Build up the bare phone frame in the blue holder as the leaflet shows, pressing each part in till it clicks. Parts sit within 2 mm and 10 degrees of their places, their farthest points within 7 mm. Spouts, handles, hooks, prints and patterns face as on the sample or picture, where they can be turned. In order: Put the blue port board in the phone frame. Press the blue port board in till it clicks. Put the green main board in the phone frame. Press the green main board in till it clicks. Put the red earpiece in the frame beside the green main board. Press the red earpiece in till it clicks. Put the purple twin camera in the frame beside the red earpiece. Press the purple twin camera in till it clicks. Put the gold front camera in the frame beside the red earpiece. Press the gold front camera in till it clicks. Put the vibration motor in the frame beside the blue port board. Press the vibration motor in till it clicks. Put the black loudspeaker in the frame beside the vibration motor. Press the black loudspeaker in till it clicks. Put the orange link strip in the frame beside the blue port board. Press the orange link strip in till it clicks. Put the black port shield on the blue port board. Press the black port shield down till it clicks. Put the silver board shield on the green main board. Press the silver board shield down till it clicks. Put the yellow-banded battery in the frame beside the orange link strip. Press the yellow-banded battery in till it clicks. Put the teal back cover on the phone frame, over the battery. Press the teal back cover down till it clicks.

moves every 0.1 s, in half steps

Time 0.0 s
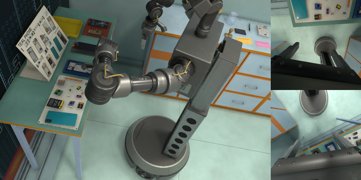C550 R547723520500600500459500409110e557636580 L489747445500600500541500591110e491669386

hold
B501500503
B502500510
B505500521
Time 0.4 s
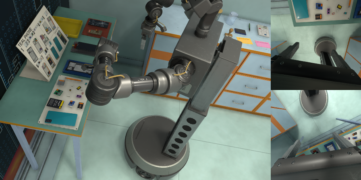C550 R546723519500600500461500408110e556636579 L489747444500600500539500592110e492669385

B508500533
L499500496 B510500543
B512501551
B514501559
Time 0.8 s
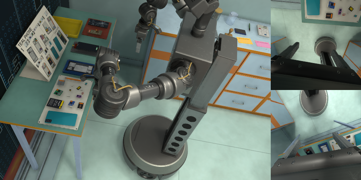C550 R537723511500600500474500404110e541636573 L491747428500600500526500597110e501669372

R500500498 B515501566
B516501571
L500500498 B518501576
B519501579
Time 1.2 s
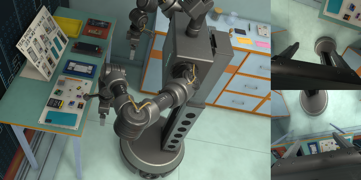C550 R525723495500600500495500400110e516636557 L498747404500600500505500600110e519669353

B519502581
B519502580
L504500501 B519502579
B518501574
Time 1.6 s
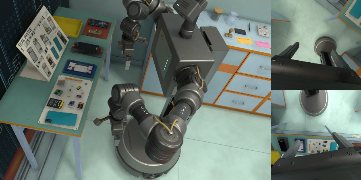C550 R517723478500600500516500401110e493636533 L510747383500600500483500599110e545669335

B517501571
B515501566
B514501560
L500498500 B512501552
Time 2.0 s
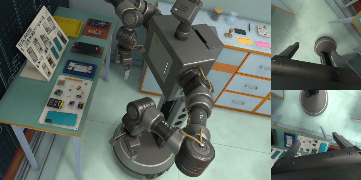C550 R513723459500600500538500407110e478636510 L527747365500600500462500593110e569669326

B510501542
B508501533
L499500504 B505501522
L497500504 B502501512
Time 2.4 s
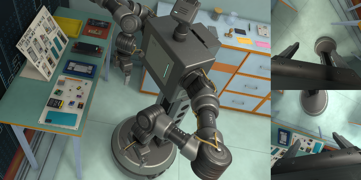C550 R512723451500600500546500411110e473636497 L534748358500600500454500589110e582669324

R501498504 L497498504
hold
R500500502
hold
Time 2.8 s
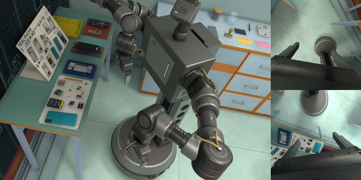C550 R513723451500600500546500411110e472636496 L534747359500600500454500589110e583669324

hold
hold
hold
hold
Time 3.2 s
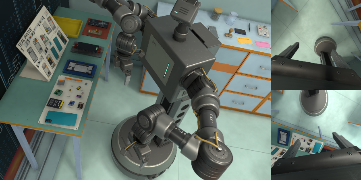C550 R513723451500600500546500411110e472636496 L534747358500600500454500589110e583669324

R491508503500508500460 B500500500
R481518503498518500460
R464532506496534499460
R448544507494550499460
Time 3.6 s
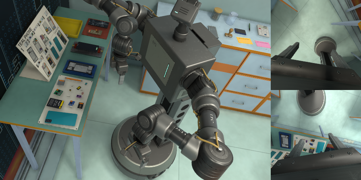C550 R507728451500600498529498404076e469640497 L535747358500600500454500589110e583669324

R429558511492568499460
R416568513490582498469
R408580514489590496500
R406586513487592494500e446582561
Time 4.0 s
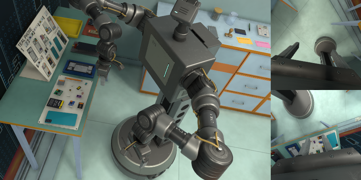C550 R492740453500600492478492403039e458654506 L534747359500600500454500589110e583669324

R404590515487592492500e453584567
R404594515488594490500
R404596513488594488500
R404596513488592486500
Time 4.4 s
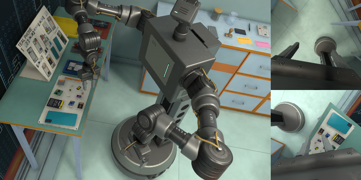C550 R470763456500599483416491446039e449673520 L534747359500600500454500589110e583669324

R406594513488590486500
R410588512488586486500
R421582512490576486500e496568542
R437572509492560488500
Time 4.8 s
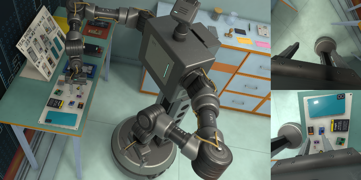C550 R452781459499597477400500501039e446690531 L534747359500600500454500589110e583669324

R457562504493542493500
R473550501495524495500
R488536500496512497500
R496522497
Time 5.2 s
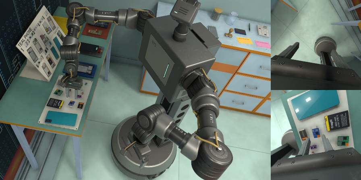C550 R447791460499597474402504518039e446699534 L534747359500600500454500589110e583669324

R500510498
hold
R500500500
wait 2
R499506494500500502500
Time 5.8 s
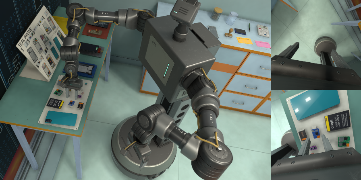C550 R447792459499597474402504518039e446700534 L534747359500600500454500589110e583669324

R499516486499502504500
R499526486497502504500
R497532491497500504500
R498530498
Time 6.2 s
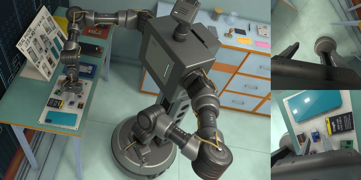C550 R447798457496596473402501518039e447704532 L534747358500600500454500589110e583669324

R500526500
R500516500
R500510500
hold
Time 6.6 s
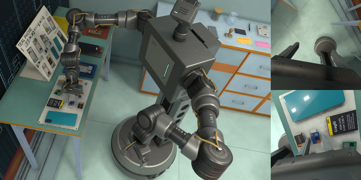C550 R447801457496596473402501518039e447707531 L534747359500600500454500589110e583669324

R500500500
R500498500500500500484
hold
hold
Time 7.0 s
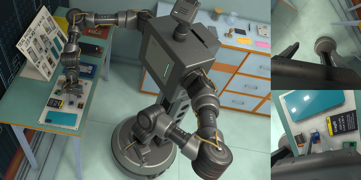C550 R447801457496596473402501518028e447707531 L534747359500600500454500589110e583669324

hold
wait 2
R500494500
R500488500
R502482500
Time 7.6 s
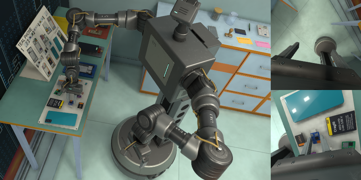C550 R447799457496596473402501518028e447706531 L534747359500600500454500589110e583669324

R503478505
R505476519502500500500
R508478536504500499500
R517486562506500499500
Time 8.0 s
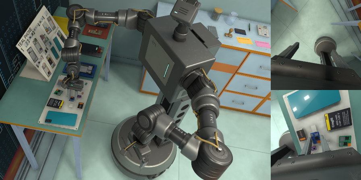C550 R448795461496596474402501518028e447703535 L534747358500600500454500589110e583669324

R523494585511498498500e504482556
R529498609513496498500e509482575
R534500624514496499500e513482584
R537504633514498499500
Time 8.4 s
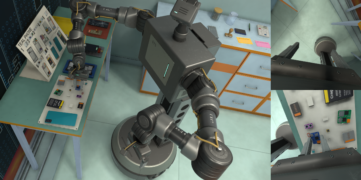C550 R454794486497598483401500516028e448699549 L534747359500600500454500589110e583669324

R537504635515498497500
R537504635515496497500
R535506632515496497500
R533508622514498499500
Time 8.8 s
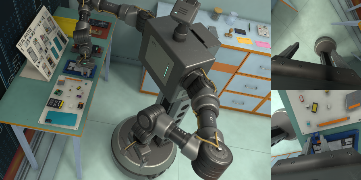C550 R461795514499600493401500514028e455698570 L534747359500600500454500589110e583669324

R531508609513498498500e540492570
R525508586511498498500e534496559
R517506562508498499500e527500543
R510506536e516504521
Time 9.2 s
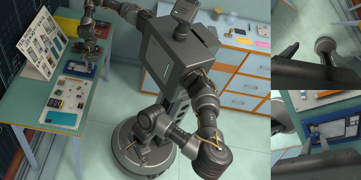C550 R465797529500600499401500513028e463698583 L534747359500600500454500589110e583669324

R503502515e506498509
R499502504500500498500
hold
hold
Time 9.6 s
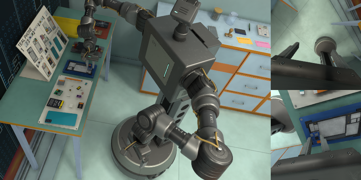C550 R466797531500600500401500513028e464698584 L534747359500600500454500589110e583669324

hold
R500502500
R500506500
R500506500
R500504500500498500510
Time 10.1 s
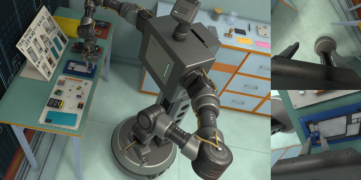C550 R466798531500600500401500513028e464698584 L534747359500600500454500589110e583669324

R500502500500498502506
hold
hold
hold
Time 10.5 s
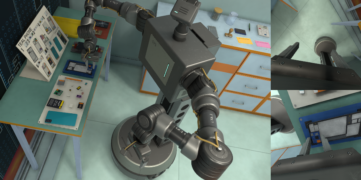C550 R466798531499600500401500512034e464698584 L534747359500600500454500589110e583669324

R500500500500500498466
hold
R500498500
hold
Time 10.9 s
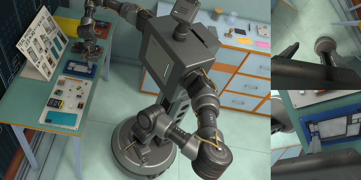C550 R466798531500600500401500512000e464698584 L534747359500600500454500589110e583669324

hold
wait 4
R498500500
R498502500
R500508500
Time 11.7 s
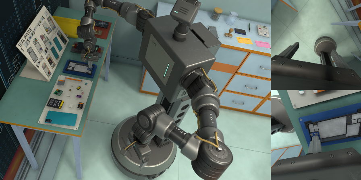C550 R465799531500600500401500512000e464698584 L534747359500600500454500589110e583669324

R500516500
R500522500
R500528500
R500534502500502500500
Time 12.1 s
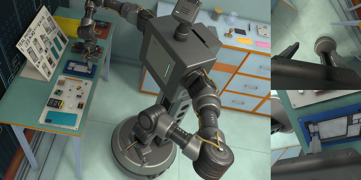C550 R466800531499600500401499512000e463699584 L535747358500600500454500589110e582669324

R500536502
hold
hold
hold
R500528502
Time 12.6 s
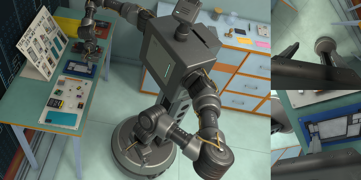C550 R466800531499600500401499512000e463699584 L535747358500600500454500589110e582669324

R500518502
R500500502
R500482500500502498540
R495468493500508500540
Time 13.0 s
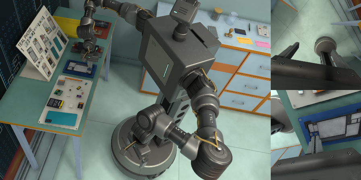C550 R465798531500600500401500512003e464699584 L534747359500600500454500589110e583669324

R489462482500516500540
R476472463500532500535
R459486446500548500500e465486447
R446498429500564500500e456492427
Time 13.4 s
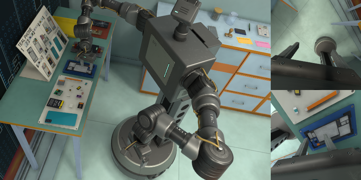C550 R459793523500600500408500539052e460696578 L535747359500600500454500589110e583669324

R436502415500576500500e453496410
R430502406500584500500
R428500404500588502500
R428504402500590502500
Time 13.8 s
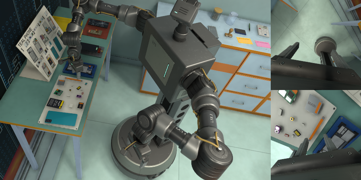C550 R445793503500600500447500585052e451696559 L534747359500600500454500589110e583669324

R428508404500590500500
R430510406500588500500
R433510409500584502500
R441510420500572502500
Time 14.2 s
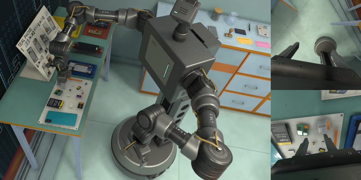C550 R430795483500600500507500600052e447700538 L534747359500600500454500589110e583669324

R452508438500558502500
R469506460500540502500
R480504474500524502500
R492502490500510500500
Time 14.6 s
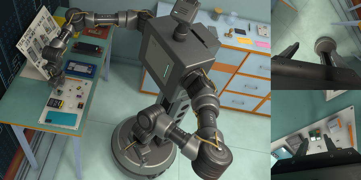C550 R424796475500600500532500595052e447703526 L534747359500600500454500589110e583669324

R496500497500504500500
hold
hold
R500508500
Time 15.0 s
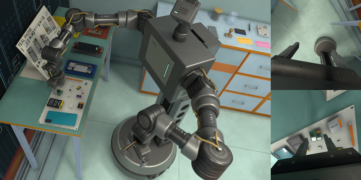C550 R424796475500600500533500594052e447703525 L534747359500600500454500589110e583669324

R500516500
R500520500500498500500
R500518500
R500514500
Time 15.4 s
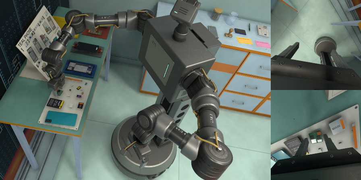C550 R424800475500600500533500595052e447705525 L534747359500600500454500589110e583669324

R502508500
hold
hold
R500500500500500500484
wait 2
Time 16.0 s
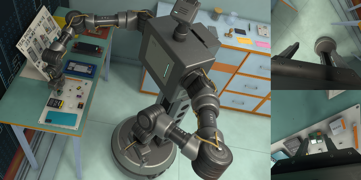C550 R424801475500600500533500595052e447706524 L534747359500600500454500589110e583669324

hold
hold
hold
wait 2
R500496502e498490498
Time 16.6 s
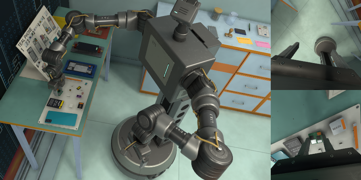C550 R424801475500600500533500595041e447706524 L534747359500600500454500589110e583669324

R501490504500502500500
R503482517500512500500
R506478536500524500500
R511476563500540500500
